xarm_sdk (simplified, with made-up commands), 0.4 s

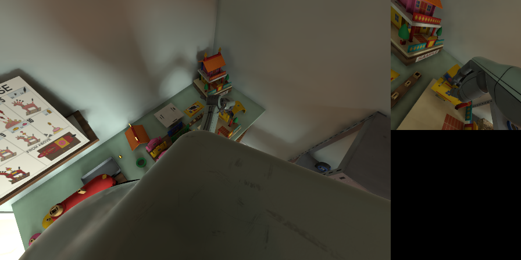R 127 -672 117, -4 -7 -100, -39 -92 8, 0, tips 20 47 148, 30 65 150, 9 64 150, -13 51 67. Base. Head -66 61. Camera 57 -60 909, 20 -44 -87, -91 -41 0
arm.set_servo_cartesian([126.8, -672.1, 116.7, 175.6, 0.4, -22.8])
arm.set_gripper_position(0)
arm.move_thumb(20.0, 46.6, 148.2)
arm.move_index(30.2, 65.3, 149.7)
arm.move_middle(8.9, 63.9, 149.6)
arm.move_ring(-13.4, 51.3, 67.2)
base.move(0.0, 0.0, 0.0)
head.move(-66.0, 60.9)

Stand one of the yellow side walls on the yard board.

arm.set_servo_cartesian([127.0, -672.4, 111.3, 175.1, 0.0, -20.8])
arm.set_gripper_position(1)
arm.move_thumb(21.5, 60.6, 143.4)
arm.move_index(29.0, 59.3, 147.7)
arm.move_middle(7.9, 56.7, 145.9)
arm.move_ring(-13.3, 50.5, 67.8)
